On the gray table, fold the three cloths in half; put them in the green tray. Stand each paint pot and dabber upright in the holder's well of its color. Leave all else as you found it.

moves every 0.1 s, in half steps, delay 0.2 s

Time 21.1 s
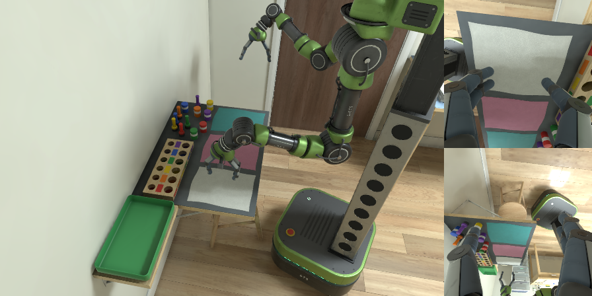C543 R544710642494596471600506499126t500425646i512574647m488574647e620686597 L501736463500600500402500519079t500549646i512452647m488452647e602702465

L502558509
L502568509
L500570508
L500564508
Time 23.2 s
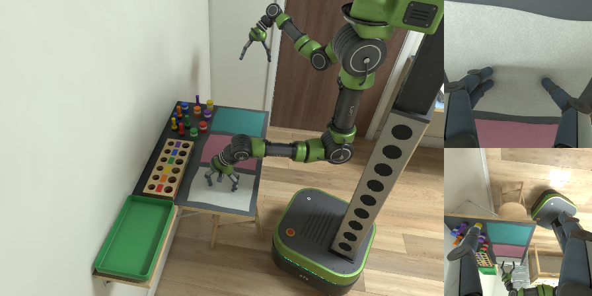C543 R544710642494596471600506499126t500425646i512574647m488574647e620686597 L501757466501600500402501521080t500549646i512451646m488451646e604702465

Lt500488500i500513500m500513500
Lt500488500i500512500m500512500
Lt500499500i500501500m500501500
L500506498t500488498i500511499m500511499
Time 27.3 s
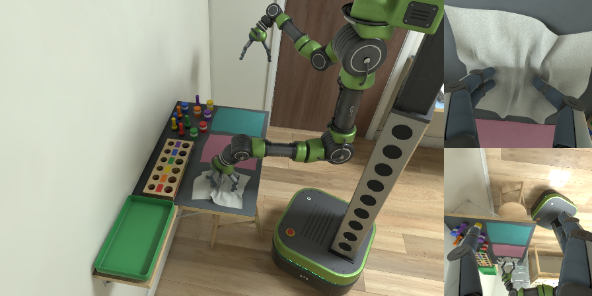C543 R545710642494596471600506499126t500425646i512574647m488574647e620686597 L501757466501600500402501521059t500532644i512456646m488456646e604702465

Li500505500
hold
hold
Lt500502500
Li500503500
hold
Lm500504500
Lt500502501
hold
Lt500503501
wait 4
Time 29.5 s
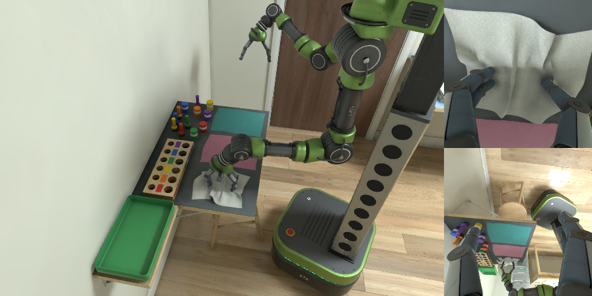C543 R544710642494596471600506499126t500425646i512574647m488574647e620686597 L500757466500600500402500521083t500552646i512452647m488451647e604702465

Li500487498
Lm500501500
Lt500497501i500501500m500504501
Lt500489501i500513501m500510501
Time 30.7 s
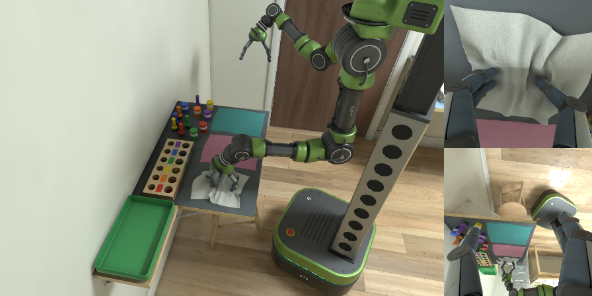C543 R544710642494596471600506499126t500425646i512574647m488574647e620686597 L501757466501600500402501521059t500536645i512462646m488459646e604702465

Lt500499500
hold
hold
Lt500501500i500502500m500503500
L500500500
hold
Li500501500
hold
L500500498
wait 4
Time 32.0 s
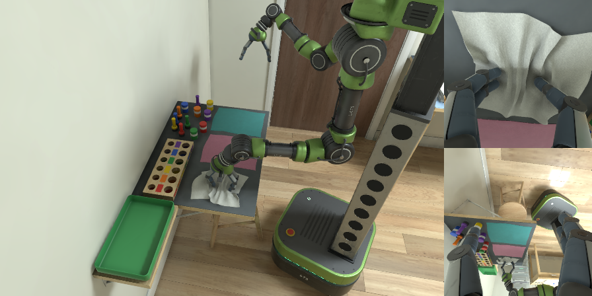C543 R544710642494596471600506499126t500425646i512574647m488574647e620686597 L501757466500600500402500521056t500536645i512465646m488461646e604702465

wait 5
L500496498m500501500
L500494498t500502501i500499501
L500490500t500503501i500498501
L502486500i500497500
L502482500
L502478498
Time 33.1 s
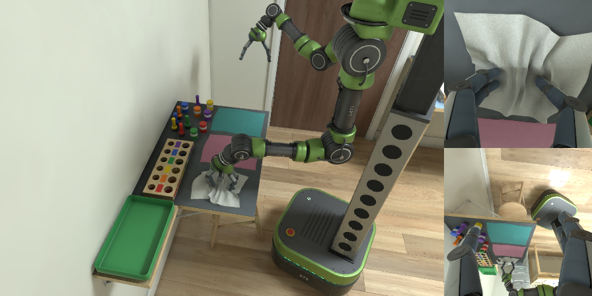C543 R544710642494596471600506499126t500425646i512574647m488574647e620686597 L501756466500600500402500521059t500538646i512463647m488462646e604702465

L500472498
L500468498
L500466498
L502466498
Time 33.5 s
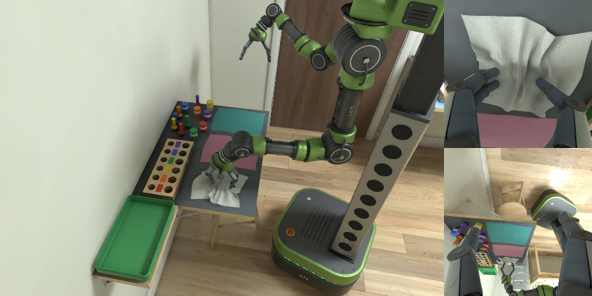C543 R544710642494596471600506499126t500425646i512574647m488574647e620686597 L501753466500600500402500521060t500539646i512462646m488462646e604702465

L502470498
L502474500
hold
L500490500
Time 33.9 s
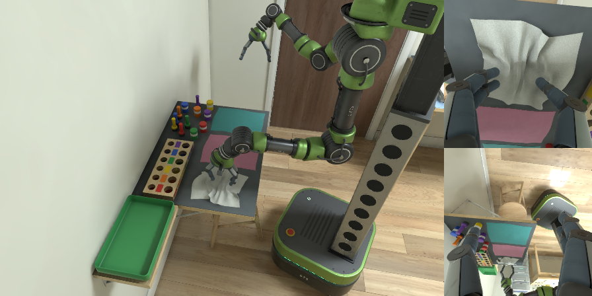C543 R544710642494596471600506499126t500425646i512574647m488574647e620686597 L501748466500600500402500521060t500539646i512462646m488462646e604702465

hold
hold
hold
R502500502504496501500t500504500i500496500m500496500 L497496495497504503500t500496500i500504500m500504500
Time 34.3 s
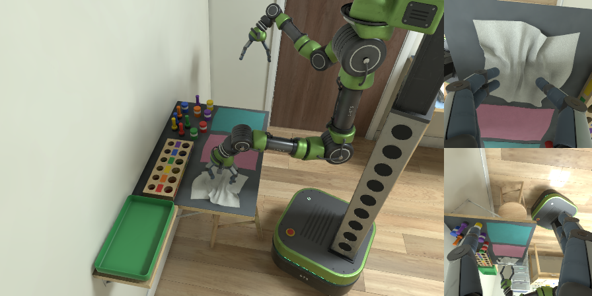C543 R544710642494596471600506499126t500425646i512574647m488574647e620686597 L501746466500600500402500521060t500539646i512462646m488462646e603702465

R503502505509492504500t500512500i500488500m500488500 L494494490493510505500t500495500i500505500m500505500
R502506509513486505500 L489490485487516505500t500495500
R503508513517484506500t500511499i500489499m500489499 L486488480484520507500t500495500i500505500m500505500
R502508517523480507500t500511499i500490499m500490499 L483484478480524508500t500496499i500502500m500502500
R501508521526478510500t500511500i500489500m500489500 L479480475477528509500t500487497i500509499m500509499
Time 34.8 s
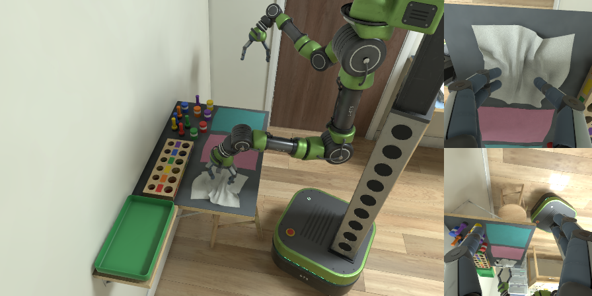C543 R544711643494596474600507503112t500435646i512564647m488564647e620686597 L500745465498600497403499525052t500535646i512465646m488466646e603702465

R501508523530474511500t500512500i500488500m500488500 L475476474471532510500t500496499i500502500m500502500
R498508526534472512500t500513500i500487500m500487500 L471474473469536511500t500490498i500508499m500508499
R498508528538468513500t500512500i500488500m500488500 L465470472464540512500t500506502i500498501m500498501
R495506532542464512500t500512500i500488500m500488500 L461466473462544514500
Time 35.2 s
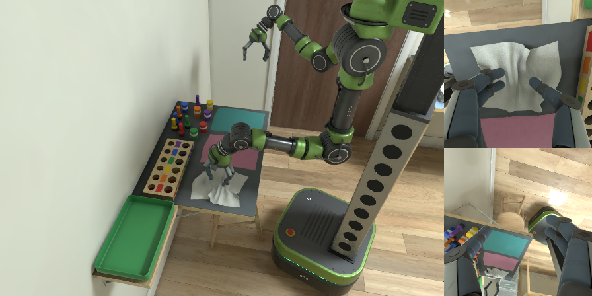C543 R544712646491599487598511516087t500447645i512552647m488552647e621687596 L496742461492599485408499539037t500526644i512471646m488472646e602702465

R492502533548460513500t500512500i500488500m500488500 L457460474458548515500
R490500535552458514500t500503500i500498500m500498500 L454454475453552516500i500498500m500498500
R488496534556456515500t500513498i500490499m500490499 L449448480449556517500t500501500
R486492534558454513500t500504500i500495500m500495500 L446444486445558518500
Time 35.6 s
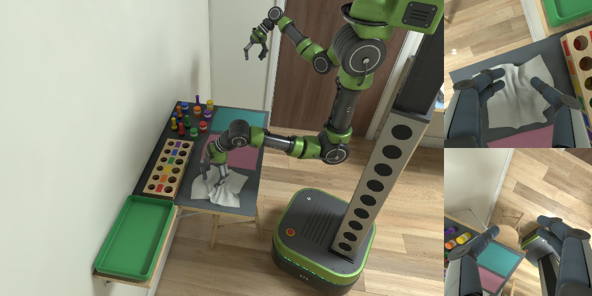C543 R543714653484598511591510540055t500463645i512536647m488536647e623689593 L488736456477591466422504563043t500531646i512470647m488470647e599702464

R483486531560452514500t500512498i500491499m500491499 L446442494443560518500
R480482526563450512500t500499501i500499501m500499501 L446440502443562518500
R477478521563450510500 L446438512443562518500
R476474515565450511500 L446436521443562518500
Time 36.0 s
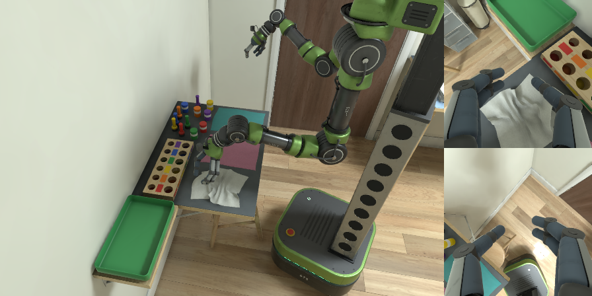C543 R540712659470588536576499564040t500472644i512529646m488529646e626691590 L479727453455575451445520581045t500531646i512469647m488470647e598702464

R473472508564450508500 L448438529441562517500
R473470502564450508500 L453438536441560517500
R472468496564450506500 L458440548441560517500
R474468488565450504500 L463442555441560517500
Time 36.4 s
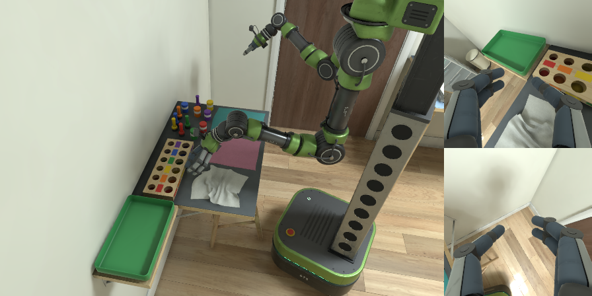C543 R536709662455572552559480578045t500469646i512531647m488531647e628693587 L471718456434555449469541586045t500531646i512469647m488470647e596702464

R474466480565450504500 L467444564441562517500
R473466473563450502500 L471448571441562517500
R473468465563450502500 L476452579441562517500
R474470459564450500500 L483456584441560517500
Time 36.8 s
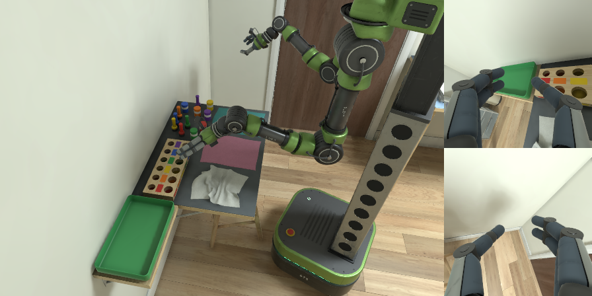C543 R530703661435547559534449579045t500469646i512531647m488531647e630695583 L463707466412530463494570571045t500531646i512469647m488470647e595702465

R476474451564450500500 L490460590441560517500
R477474448564450498500 L497464594441560517500
R479478440564450496500 L504470597443562518500
R480484436563448496500 L510476601443562518500
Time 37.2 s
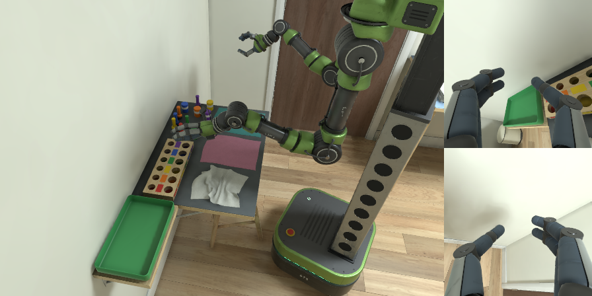C543 R525697654419527552514423562045t500469646i512531647m488531647e633697579 L459699481401512489506590544045t500531646i512469647m488470647e595702465

R483488430563448494500 L518482602442562520500
R486492427563448494500 L523486604440560519500
R489498424563448492500 L530492603440560519500
R492502420561448491500 L536498603442560520500
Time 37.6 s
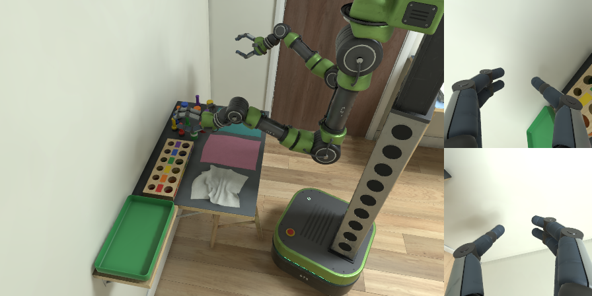C543 R522695643407514534498405532045t500469646i512531647m488531647e635698576 L461695498402503521506599510045t500531646i512469647m488470647e594702465

R496508419561448491500 L543504600442562520500
R498512418560448489500 L550510597442562522500
R502518418560448489500 L554514594442562522500
R506522419560448487500 L560518590442562522500
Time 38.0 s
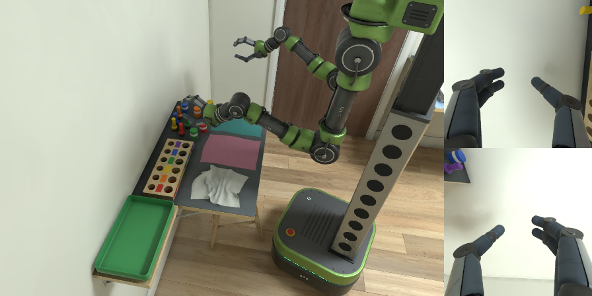C543 R520695632401511513489401500045t500469646i512531647m488531647e637699573 L466695514412504547495598481045t500531646i512469647m488470647e594702465

R510526420560448487500 L563524584442560522500
R514530421561448485500 L566528579444560522500
R517534424561448485500 L569532573443560524500
R521536427561448485500 L571534565443562524500
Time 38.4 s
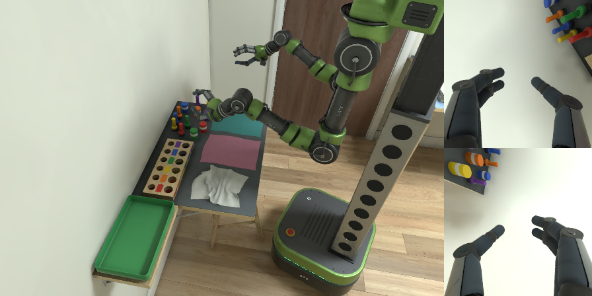C543 R520699616403519485488410459045t500469646i512531647m488531647e639700569 L477699531435517574469583453045t500531646i512469647m488470647e594702466

R524538432559448483500 L575536558443562524500
R529540437559448483500 L574538552443560524500
R532542442559448483500 L574540546443560526500
R535544446560448481500 L573540539443560526500
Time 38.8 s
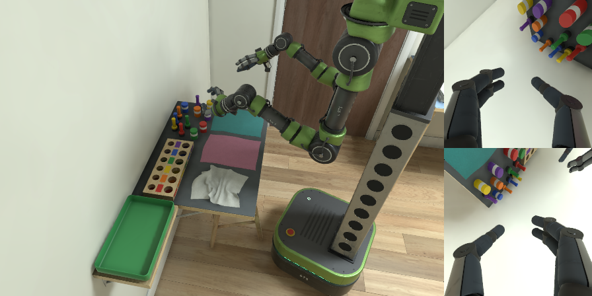C543 R523705605411534469496427432045t500469646i512531647m488531647e641701567 L487704541456533584445563446045t500531646i512469647m488470647e594702466

R536544451560448481500 L571540531445560526500
R536542457560448481500 L568540526445560526500
R539540462558450478500 L565540519445560526500
R542538467558450478500 L562538514444562528500
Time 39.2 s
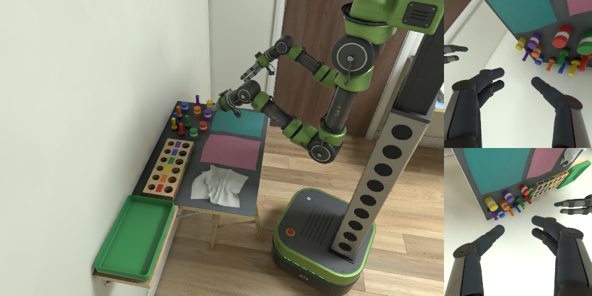C543 R529712596427555460513453413045t500469646i512531647m488531647e644701564 L500712548477555581420536453045t500531646i512469647m488470647e594702466

R543536475558450478500 L558534507446560529500
R542532479558450478500 L554532504446560531500
R540528485558452478500 L549528501448558529500
R539524490556454478500 L544524498450556530500
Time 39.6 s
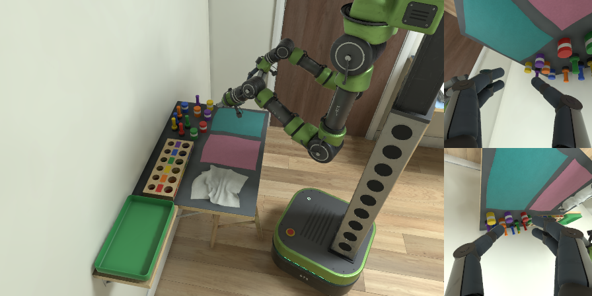C543 R535720590446576463535481408045t500469646i512531647m488531647e647702562 L510719551492576565403511476045t500531646i512469647m488470647e594702466

R536518494552458479500 L538518496455552527500
R531514497547460482500 L532514495457548525500
R529510500543464483500 L526510496462542524500
R526506502540468485500 L522508495464538523500
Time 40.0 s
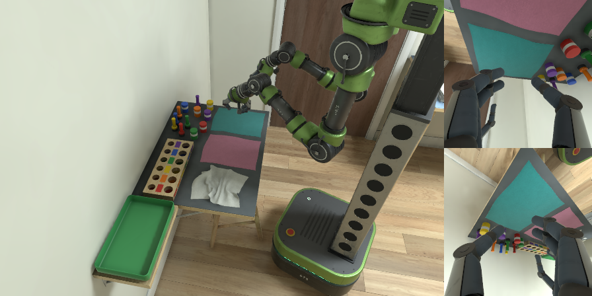C543 R542724589464591478557503418045t500469646i512531647m488531647e649702560 L517723550496590543401491508045t500531646i512469647m488470647e595702466

R522502503536472486500 L517506496468534522500
R520500503532474487500 L515504495473532519500
R516500502527478488500 L513502497476528515500
R514498501525482491500 L511500496480524514500
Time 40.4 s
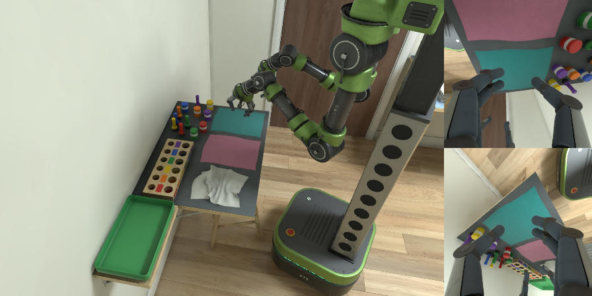C543 R547726590477597497574516434045t500469646i512531647m488531647e652702559 L521725549490597522408482535045t500531646i512469647m488470647e595702467

R512498503520484492500 L509498498483520512500
R510496502516488493500 L507498497488516509500
hold
R504498499505496497500 L504498499495504503500
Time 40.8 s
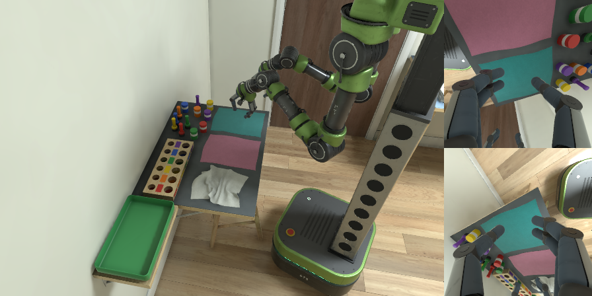C543 R549726590482598507581519444045t500469646i512531647m488531647e653702558 L522726548485598514415480548045t500531646i512469647m488470647e595702467

hold
hold
hold
B500501501
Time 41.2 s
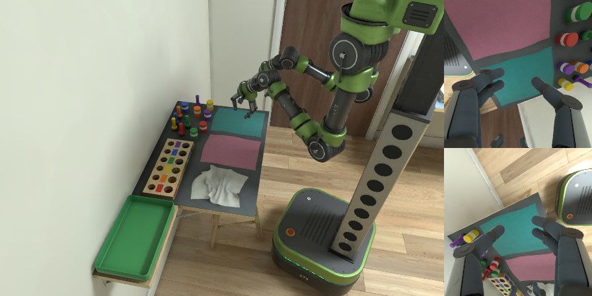C543 R550726591484598510583519448045t500469646i512531647m488531647e653702558 L523726548483598510417480552045t500531646i512469647m488470647e595702467

B498507506
B495517515
B491530527
R498496489502500500500 B487542537
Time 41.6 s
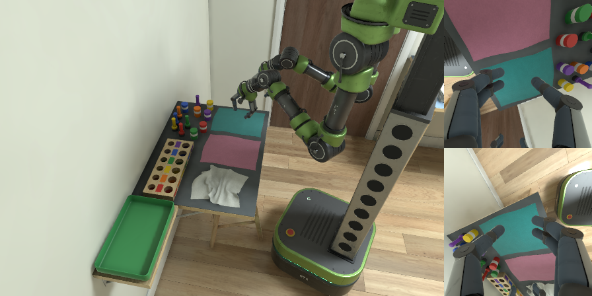C543 R549726590483598510583519448045t500469646i512531647m488531647e653702557 L523726547483598510417480552045t500531646i512469647m488470647e595702465

R496496489 B484551545
B482557551
B480560554
B480560554
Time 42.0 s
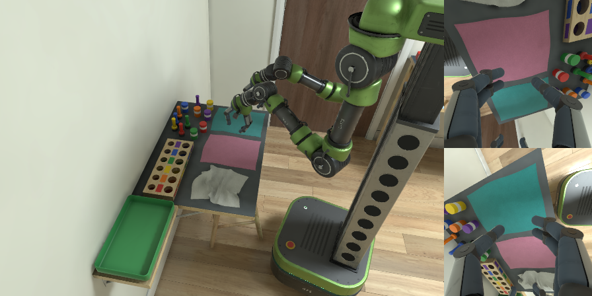C543 R533726557482598508589520459045t500469646i512531647m488531647e639702535 L513726511482598508411480541045t500531646i512469647m488470647e595702435

B481557553
B483553549
B486545541
B489535532
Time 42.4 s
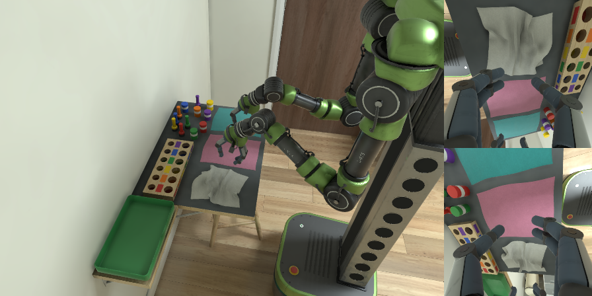C543 R521726518481598506594520472045t500469646i512531647m488531647e630702514 L507726470481598506406480528045t500531646i512469647m488470647e598702411

B493524522
B497512510
R503500507
L501500506
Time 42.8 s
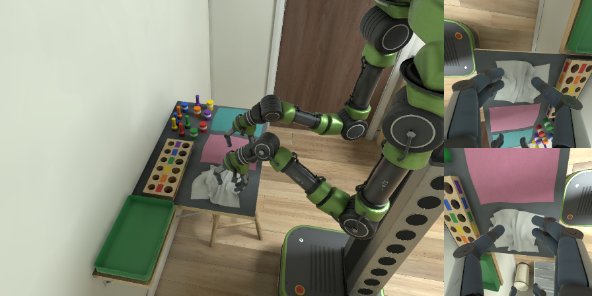C543 R516726488481598504596520482045t500469646i512531647m488531647e625702496 L507726438480598504404480518045t500531646i512469647m488470647e603702390

hold
hold
hold
hold
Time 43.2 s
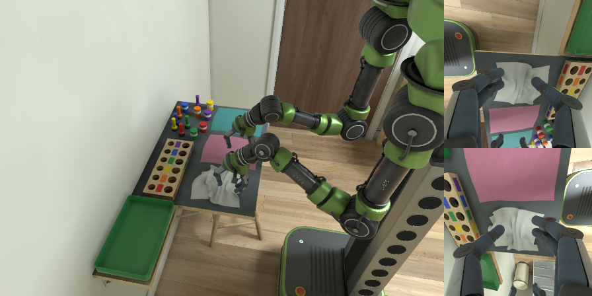C543 R516726489481598504596520482045t500469646i512531647m488531647e625702496 L507726440480598503404480519045t500531646i512469647m488470647e603702390

hold
hold
R502504498 L503504505
R504510493498500500500 L503510507500500498500
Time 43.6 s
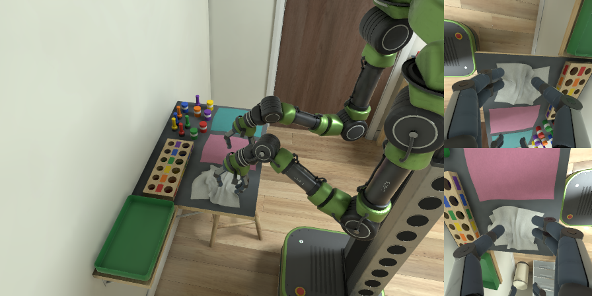C543 R516726488481598504596520482045t500469646i512531647m488531647e625702496 L507726439480598504404480518045t500531646i512469647m488470647e603702390

R504518484496500499500 L506518510503500497500
R505524479497500497500 L505526513
R506532475495500497500 L506536520505500495500
R506540473493500496500 L507542524505500495500
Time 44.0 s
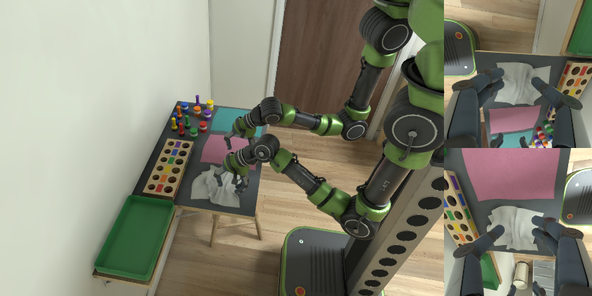C543 R516728487481598503596519482045t500469646i512531647m488531647e625702496 L507728440481598504404481518045t500531646i512469647m488470647e603702390

R505546470493500496500 L506546526506502493500
R505550470491500496500 L507550524506502493500
R507552471491500496500 L505552522508502492500
R506552475491500496500 L506554520508500492500
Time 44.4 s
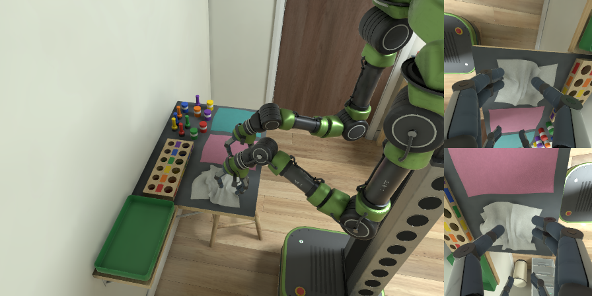C543 R517733483483599500597517481045t500469646i512531647m488531647e626702496 L508734444484599506403483518045t500531646i512469647m488470647e603702390

R505552479491500496500 L505552515508500492500
R504552482491500496500 L506552512508500494500
R503550488491500496500 L505548507506500493500
R503546495493500496500 L503546503505500495500
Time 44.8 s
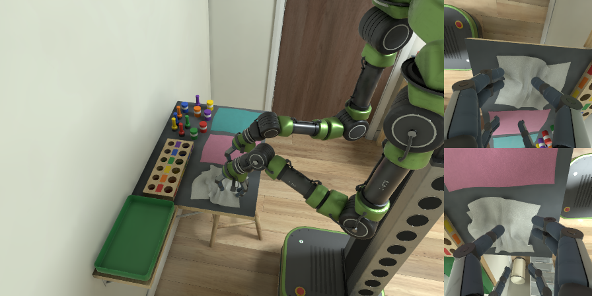C543 R517742479485599495597513480045t500469646i512531647m488531647e626702496 L509742447489599510402487518045t500531646i512469647m488470647e603702390

R502540498 L502540502
R502536498 L502536500
R502532498 L502530500
R502528500 L502526498
